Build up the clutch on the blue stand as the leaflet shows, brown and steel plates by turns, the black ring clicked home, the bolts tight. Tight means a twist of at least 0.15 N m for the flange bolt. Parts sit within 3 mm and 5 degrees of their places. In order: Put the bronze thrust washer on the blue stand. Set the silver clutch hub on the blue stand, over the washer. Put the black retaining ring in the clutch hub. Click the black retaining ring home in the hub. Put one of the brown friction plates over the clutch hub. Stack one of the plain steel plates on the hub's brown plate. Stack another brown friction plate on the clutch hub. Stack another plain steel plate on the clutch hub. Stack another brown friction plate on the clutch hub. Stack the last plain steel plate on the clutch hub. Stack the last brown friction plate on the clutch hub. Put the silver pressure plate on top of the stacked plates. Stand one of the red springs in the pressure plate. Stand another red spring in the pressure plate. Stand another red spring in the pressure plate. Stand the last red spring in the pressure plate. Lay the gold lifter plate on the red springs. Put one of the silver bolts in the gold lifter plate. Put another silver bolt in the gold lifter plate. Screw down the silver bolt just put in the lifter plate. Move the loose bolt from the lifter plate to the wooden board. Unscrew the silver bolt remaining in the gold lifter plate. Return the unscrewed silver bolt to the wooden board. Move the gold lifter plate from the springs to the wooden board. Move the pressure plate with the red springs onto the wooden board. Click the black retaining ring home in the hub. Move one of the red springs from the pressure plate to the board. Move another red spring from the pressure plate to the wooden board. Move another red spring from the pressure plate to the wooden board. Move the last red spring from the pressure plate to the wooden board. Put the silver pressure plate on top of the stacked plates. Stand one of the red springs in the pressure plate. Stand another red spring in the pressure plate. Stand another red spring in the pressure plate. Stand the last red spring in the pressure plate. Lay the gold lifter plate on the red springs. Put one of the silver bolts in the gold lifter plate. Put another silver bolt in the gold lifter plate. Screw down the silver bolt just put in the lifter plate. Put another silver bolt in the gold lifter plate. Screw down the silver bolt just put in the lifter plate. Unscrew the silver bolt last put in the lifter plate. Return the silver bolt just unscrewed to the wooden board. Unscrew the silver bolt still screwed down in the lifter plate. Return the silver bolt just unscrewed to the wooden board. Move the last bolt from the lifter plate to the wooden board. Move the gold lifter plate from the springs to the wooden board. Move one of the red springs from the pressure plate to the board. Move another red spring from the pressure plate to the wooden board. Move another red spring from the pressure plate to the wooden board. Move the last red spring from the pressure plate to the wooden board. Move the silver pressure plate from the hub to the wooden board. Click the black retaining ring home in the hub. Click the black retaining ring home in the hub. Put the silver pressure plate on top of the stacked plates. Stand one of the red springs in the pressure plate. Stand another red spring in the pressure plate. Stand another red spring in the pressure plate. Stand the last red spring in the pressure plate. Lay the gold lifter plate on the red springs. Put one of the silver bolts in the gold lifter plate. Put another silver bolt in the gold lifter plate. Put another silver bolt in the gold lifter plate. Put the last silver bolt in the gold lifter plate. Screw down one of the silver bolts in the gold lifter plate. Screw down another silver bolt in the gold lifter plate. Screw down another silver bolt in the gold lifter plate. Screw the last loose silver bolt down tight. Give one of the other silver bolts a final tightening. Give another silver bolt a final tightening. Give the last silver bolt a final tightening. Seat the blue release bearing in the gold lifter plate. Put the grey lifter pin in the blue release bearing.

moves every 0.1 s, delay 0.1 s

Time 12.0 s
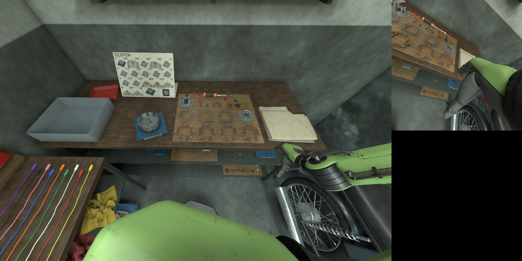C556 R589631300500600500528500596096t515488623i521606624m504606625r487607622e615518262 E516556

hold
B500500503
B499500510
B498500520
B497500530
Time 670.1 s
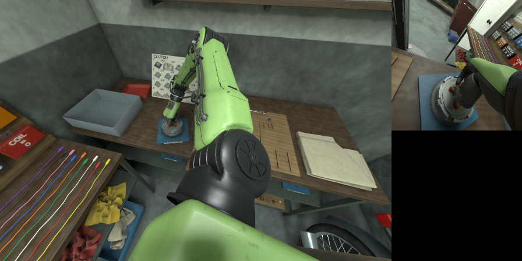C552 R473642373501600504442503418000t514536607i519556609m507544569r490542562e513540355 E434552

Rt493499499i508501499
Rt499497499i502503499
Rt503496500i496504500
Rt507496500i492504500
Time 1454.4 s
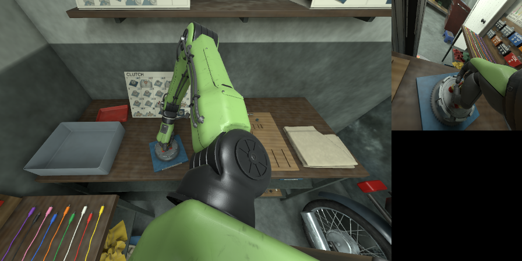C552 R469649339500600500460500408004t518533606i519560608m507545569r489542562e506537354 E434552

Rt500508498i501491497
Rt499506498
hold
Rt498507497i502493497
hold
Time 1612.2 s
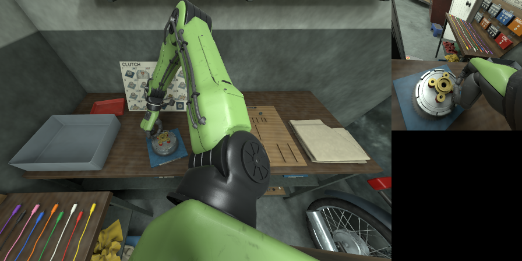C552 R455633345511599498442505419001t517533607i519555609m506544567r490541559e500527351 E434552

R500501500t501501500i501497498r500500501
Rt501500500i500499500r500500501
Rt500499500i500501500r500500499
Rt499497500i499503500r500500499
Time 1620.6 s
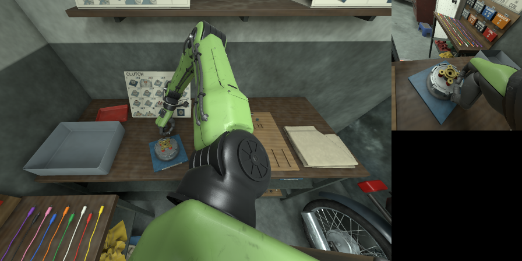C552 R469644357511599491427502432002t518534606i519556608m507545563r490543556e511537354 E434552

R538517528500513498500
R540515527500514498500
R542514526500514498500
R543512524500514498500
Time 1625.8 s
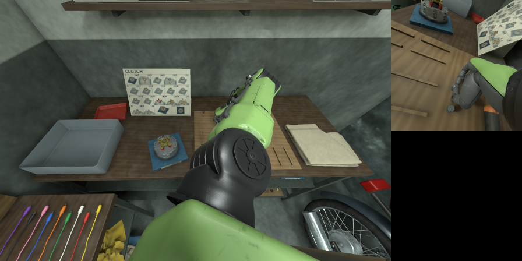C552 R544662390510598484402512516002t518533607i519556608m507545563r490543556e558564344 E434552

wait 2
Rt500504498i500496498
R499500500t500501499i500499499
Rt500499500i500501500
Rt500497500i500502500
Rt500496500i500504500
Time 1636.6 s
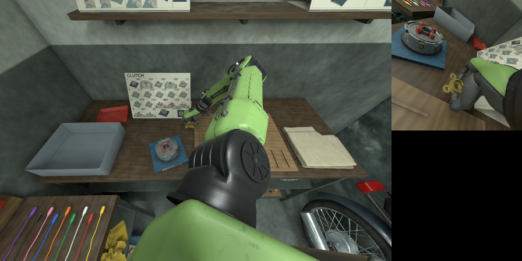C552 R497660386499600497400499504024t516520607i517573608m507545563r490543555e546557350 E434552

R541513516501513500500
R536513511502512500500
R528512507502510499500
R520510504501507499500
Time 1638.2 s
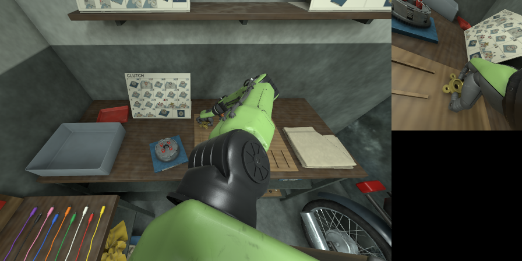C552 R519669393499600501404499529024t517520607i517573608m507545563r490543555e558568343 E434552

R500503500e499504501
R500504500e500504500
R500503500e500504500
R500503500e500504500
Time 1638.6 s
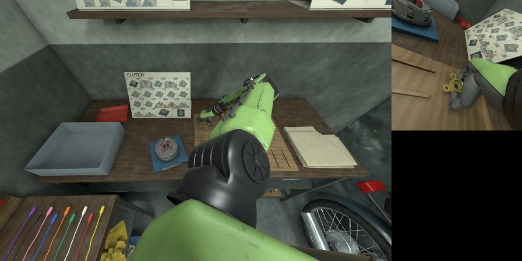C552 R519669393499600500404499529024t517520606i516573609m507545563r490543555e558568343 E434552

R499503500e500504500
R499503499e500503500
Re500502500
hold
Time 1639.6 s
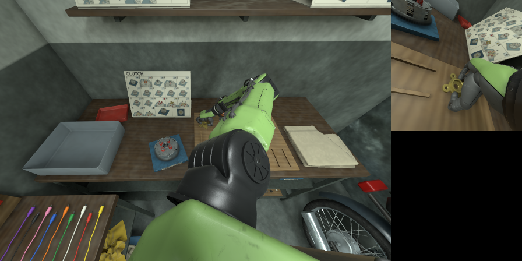C552 R518669393499600500404499529024t518520606i516573609m507545563r490543555e558568343 E434552

Rm500499505r500498505
Ri500503499m500498507r500497506
Rt499499500m500498508r500497507
Ri500500499m500500506r500499506
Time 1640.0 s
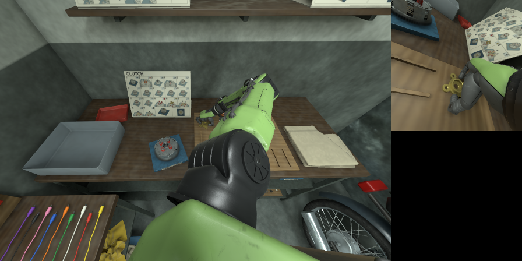C552 R519669393499600500404499529030t517516607i516579608m507544567r490541559e558568343 E434552

Rm500501504
hold
hold
R500497500m500500501r500500501
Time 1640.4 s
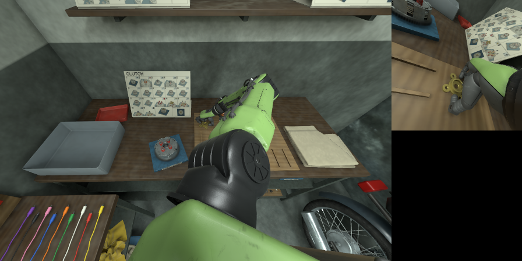C552 R519669393499600500404499529031t516515607i516579607m507544573r490540565e558568343 E434552

R500491500e499491501
R500484500e500484500
R500480499e500480500
R500482499e500482500
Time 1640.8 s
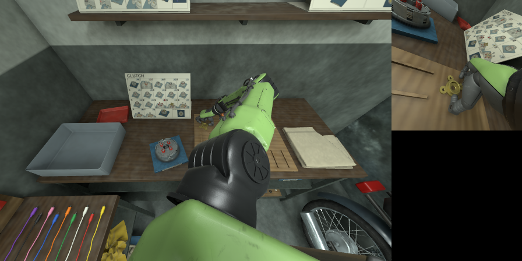C552 R519669393499600500404499529031t516515607i516579607m507544574r490540566e558569343 E434552

R500489499e500489500
hold
hold
hold
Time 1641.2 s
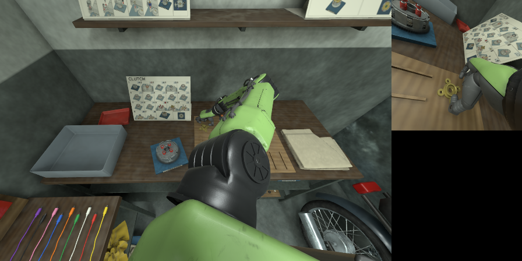C552 R519669393499600500404499529031t516515607i516579607m507544574r490540566e558568343 E434552

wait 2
Rt501500502i500501503
Rt502495509i499507511
Rt502486515i499517516
Rt499478514i499522512
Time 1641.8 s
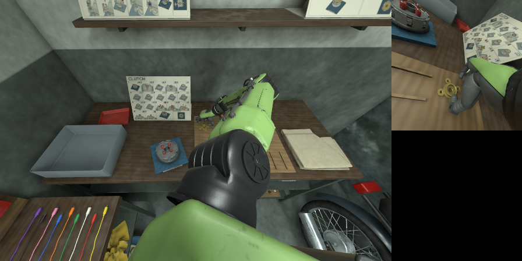C552 R519669393499600500404499529033t517514610i515581612m507544574r490540566e558568343 E434552

Rt497478507i500517505
Rt500486501i501508500
Rt499494499i501503500
hold
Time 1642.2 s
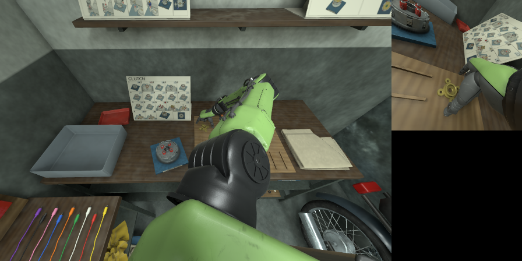C552 R519669393499600500404499529070t515490624i515605624m507544574r490540566e558568343 E434552

hold
R498499500i500497501
R489494500499500500500t500509502i500487502
R477489500498499499500t500511501i500484501
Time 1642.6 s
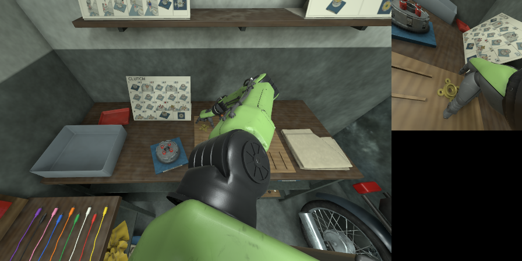C552 R518669393499600500404499529071t515488623i515605624m507544574r490540566e558567343 E434552

R463488497498499499500t500512501i500487500
R454489492498500499500t500511500i500490500
R451491485t500511500i500487500
R452493478501501500500t500511500i500488500
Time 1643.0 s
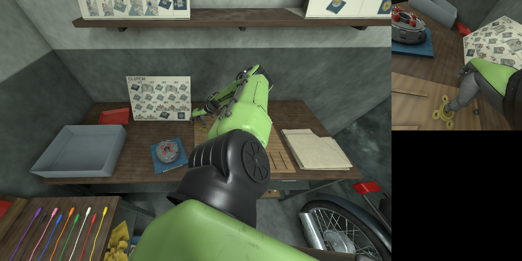C552 R504664392500600497404501529049t515501625i515587625m507544574r490540566e551561348 E434552

R453492473t500511500i500488500
R455490471501502501500t500510500i500489500
R457489469501502500500t500510500i500495500
R459486467502502500500t500509500i500495500
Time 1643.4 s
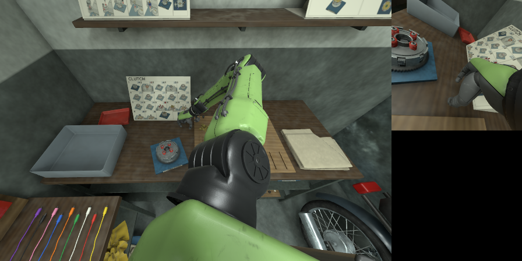C552 R484661381500600498405501530028t515515625i515572626m507544574r490540566e544556351 E434552

R463484464502502501500t500499500
R468484460501502501500t500503499i500492499m500500499r500500499
R478487458500502500500t500503500i500499500m499500500r501500500
R487490459500502500500t500505500
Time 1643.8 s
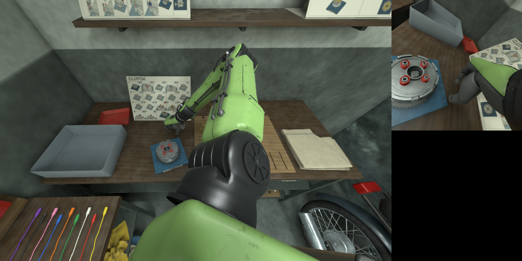C552 R468655366500600501406500533020t515520625i515566625m507544574r490540566e536549354 E434552

R496495466t500504500m500500501
R502499476499501501500
R504501485
R503501491r499500500
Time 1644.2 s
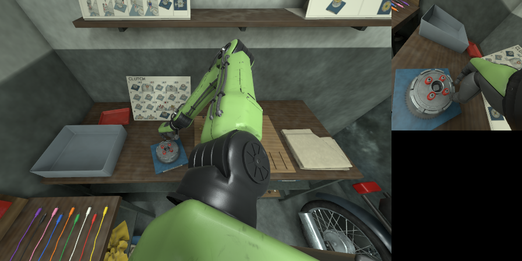C552 R465652351500600501407500536015t515525624i516567626m506544575r491540566e534548354 E434552

hold
hold
hold
R500500499
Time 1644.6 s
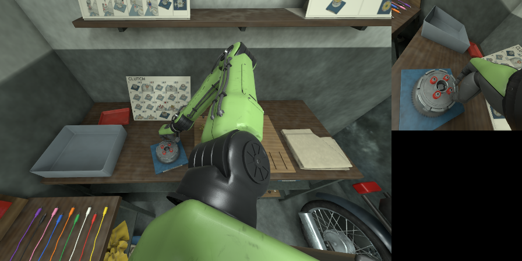C552 R466652349500600500407500536015t515526624i516567626m506544575r490540566e536549354 E434552

hold
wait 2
R500502500
R500508500e498507501
R500514500e497512501
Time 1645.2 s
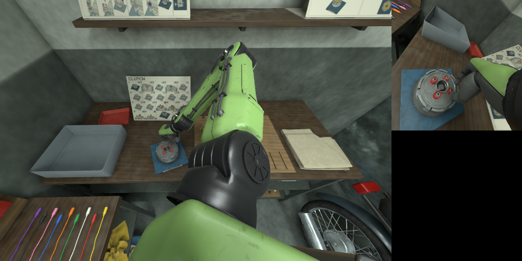C552 R466652349500600500407500536015t515526624i516567626m506544575r490540566e536549354 E434552

R499515500e498514501
R499509500e498509500
R499503500500500500500
hold
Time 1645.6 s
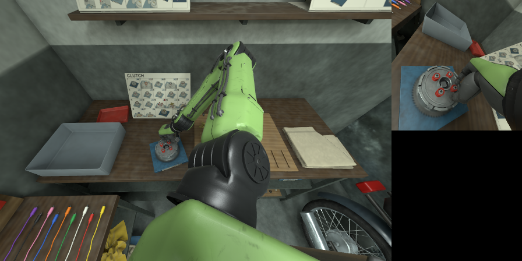C552 R465652349500600500407500536015t515526624i516567626m506544575r490540566e535549354 E434552

hold
hold
Ri500499500
Rt500505500i500495500
hold
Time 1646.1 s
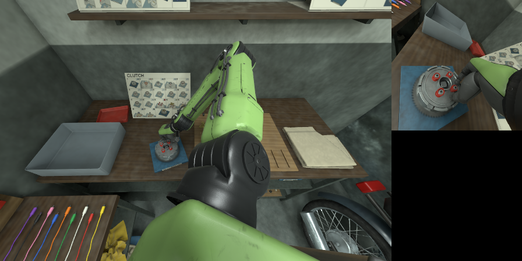C552 R465652349500600500407500536015t515526624i516567626m506544575r490540566e535549354 E434552

R500499499i500494500
Rt499504500i500494500
Rt499504500i500494500
Rt500499500i501497500
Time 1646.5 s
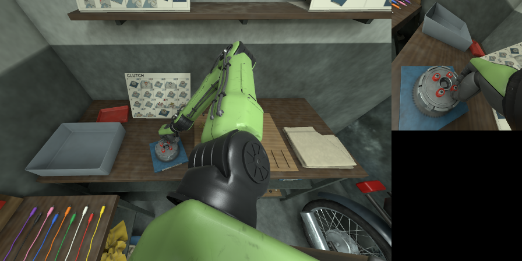C552 R465652349500600500407500536007t515530624i516561626m506544575r490540566e535549354 E434552

Rt501504499i501495498m500500499r500500499
Rt501506498i501494497m500500497r500500497
Rt501508498i501493498
Rm500500497r500500497
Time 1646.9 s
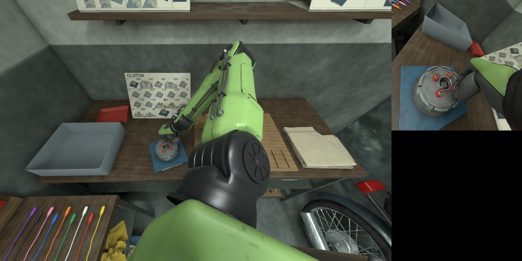C552 R465652349500600500407500536005t515531624i516558625m506544574r490540565e535549354 E434552

Rm500500497r500500497
Rm500500497
Rm500500497r500501498
R500497500e500497500
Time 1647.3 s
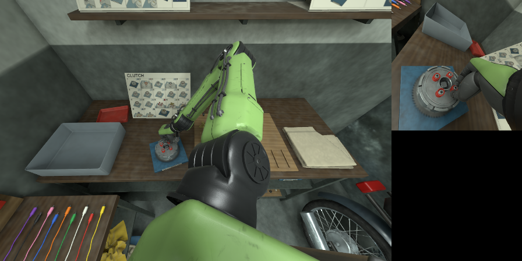C552 R465652349500600500407500536005t515531624i516559626m507544570r490540561e535549354 E434552

R500491500m500500497r500501499e500490500
R501485500e500484500
R501483500e501483500
R501488499e501489500
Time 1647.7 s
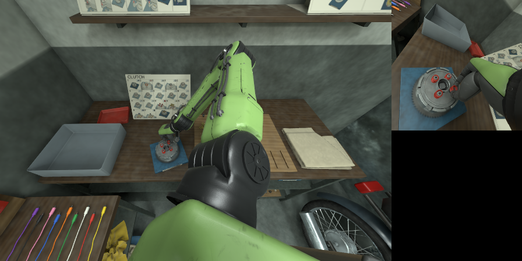C552 R465652349500600500407500536005t515531624i516558626m507544567r490541560e535548354 E434552

hold
R499500500
hold
hold
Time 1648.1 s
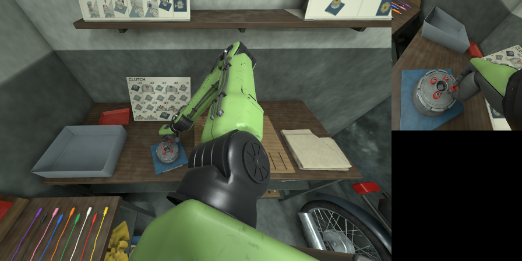C552 R466652349500600500407500536005t515531624i516558626m507544566r490541560e535549354 E434552

hold
hold
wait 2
R500498500
R500491500e500491500
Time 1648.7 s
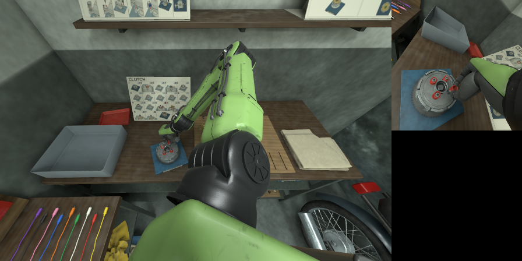C552 R465652349500600500407500536005t515531624i516558626m507544566r490541560e535549354 E434552

R500482499t502507499r500501499e500483500
R500476499e500478500
R501474500e500477500
R501475500e500478500
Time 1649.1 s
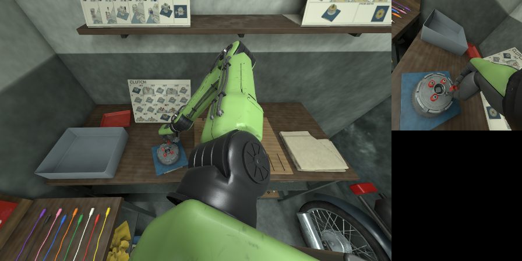C552 R465652349500600500407500536005t516531625i516559626m507544566r490542559e535549354 E434552

R501479500e500479500
R501487500e500486500
hold
hold
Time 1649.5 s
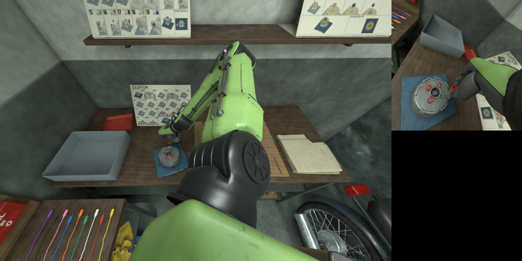C552 R466652349500600500407500536005t516531625i516559626m507544566r490542559e535549354 E434552

hold
hold
R508508504500498500500
R517517509499496500500
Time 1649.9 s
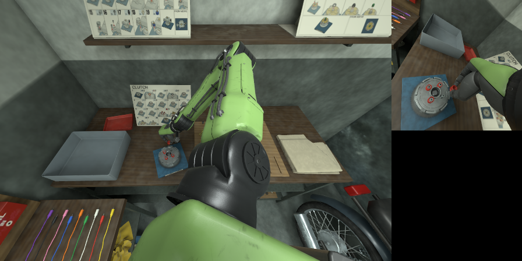C552 R465652349500600500407500536005t516531625i516559626m507544566r490542559e535549354 E434552

R526524514499494500500
R533528517499493499500
R538529517498492499500
R541528517498492500500
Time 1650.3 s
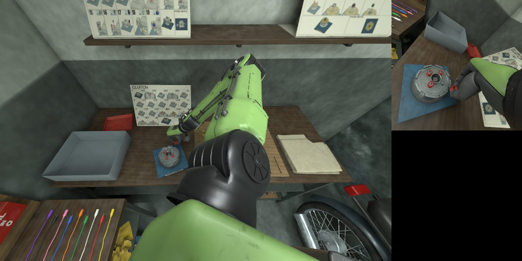C552 R476662354501600499404501528005t516531625i516559626m507544566r490542559e546557350 E434552

R543525516499492500500
R545521515499492500500
R547518514499492500500
R549514512499492500500
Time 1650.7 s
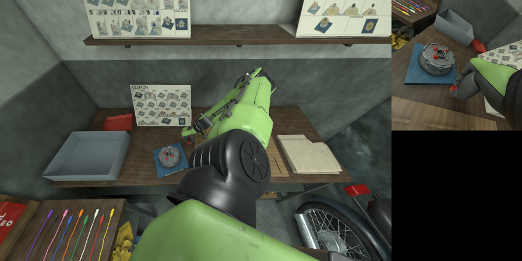C552 R495673361501600496401501516005t516531625i516559626m507544566r490542559e556565345 E434552

R551511510498492500500
R551507509498493501500
R552504506498494501500
R553501502498494500500
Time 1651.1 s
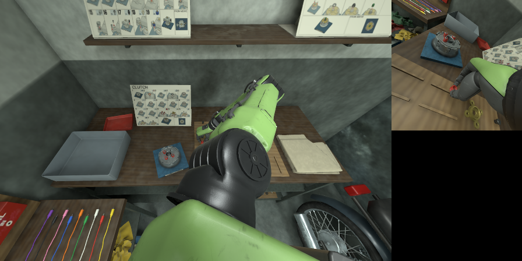C552 R516678366500600494400500504005t516531625i516559626m507544566r490542559e562568341 E434552

R552502497500495500500
R550505492501497500500
R545509487502499500500
R538511485504499500500
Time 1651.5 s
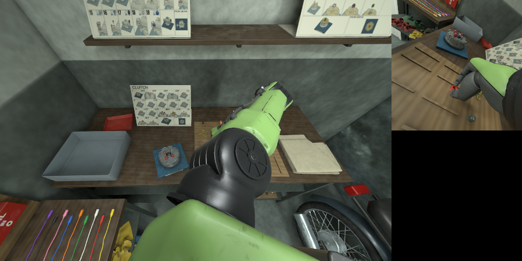C552 R539680365499600493400499497005t516531625i516559626m507544566r490542559e568571335 E434552

R528511487504500499500
R518510490503501499500
R510507493
R506504496501500500500
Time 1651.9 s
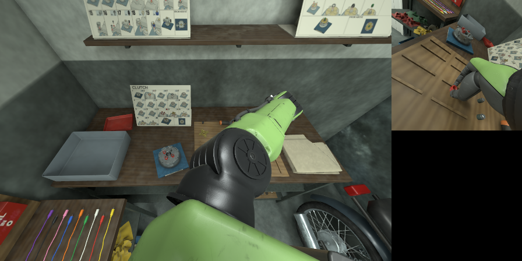C552 R552684360500600499400500497005t516531625i516559626m507544566r490542559e574575329 E434552

R503502498
hold
hold
hold
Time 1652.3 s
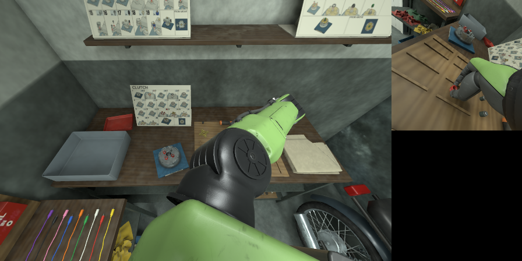C552 R554686359500600500400500497005t516531625i516559626m507544566r490542559e575576327 E434552

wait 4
R500501500
R500502500
R500503500
R500504500
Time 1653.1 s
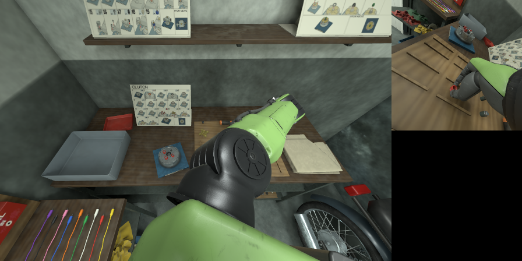C552 R554685359500600500400500497005t516531625i516559626m507544566r490542559e575575327 E434552

R500504500
R500504500
R499504500
R499503500
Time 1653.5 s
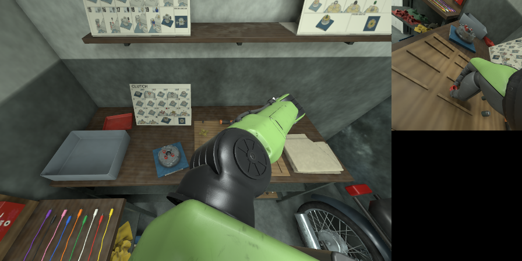C552 R554685359500600500400500497005t516531625i516559626m507544566r490542559e575575327 E434552

hold
hold
Rt500507498
hold
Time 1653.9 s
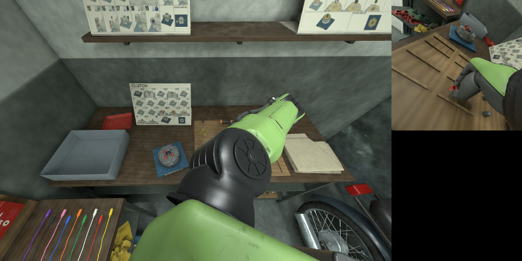C552 R554685359500600499400500497005t516531625i516559626m507544566r490542559e575575327 E434552

hold
Rt500504499i500496499
Rt500501500i500499500
Rt500499500i500501500
Rt500497500i500503500
Rt501496500i500504500
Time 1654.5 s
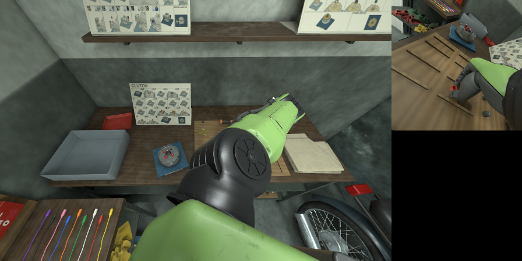C552 R554685359500600500400500497007t516530625i516560626m507544566r490542559e575575327 E434552

Rt500493500i499509500m500500502r500499501
Rt499497500i499507500m500499505r500499504
Ri499504499r500499505
Rm500500505r500499505
